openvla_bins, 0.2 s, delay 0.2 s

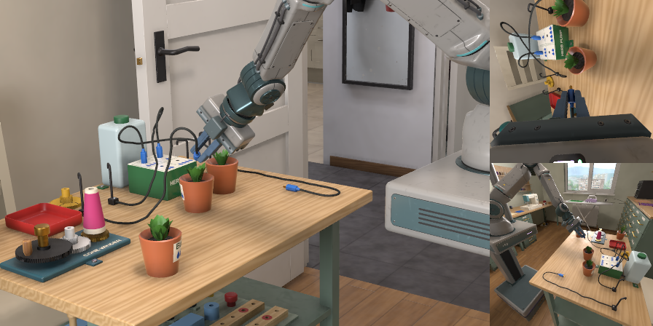R -90 -22 1652, -55 58 60, 62 77 -18, 13. Base. Camera 589, -3 -96 -28

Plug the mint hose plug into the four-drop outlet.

128 122 160 88 173 167 1 128 128 128
